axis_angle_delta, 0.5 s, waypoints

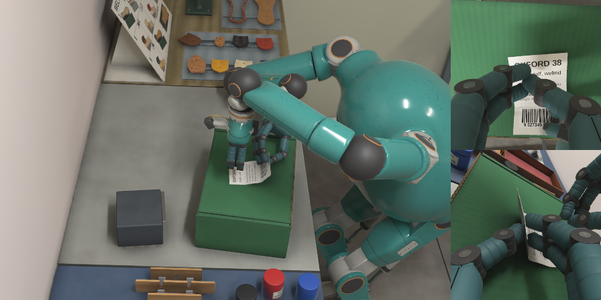R 436 144 150, 51 80 -31, 77 -26 59, 0, tips 0 -8 145, 12 6 146, -12 7 147. L 517 165 169, 2 0 -100, -33 -94 -1, 0, tips 0 5 144, 12 -3 146, -12 -4 146. Base. Camera 833 1269 1231, -19 -72 -67, -98 21 5

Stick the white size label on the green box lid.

right position: 0.0 0.0 0.0; rotation: -0.07 -0.97 0.23 0.2; gripper: 0.0; thumb: 0.0 0.4 -0.2; index: 0.0 -0.4 -0.1; middle: 0.0 -0.3 -0.1
left position: -1.3 -0.9 -4.1; thumb: 0.0 -0.1 0.0; index: 0.0 0.1 -0.1; middle: 0.0 0.1 0.0
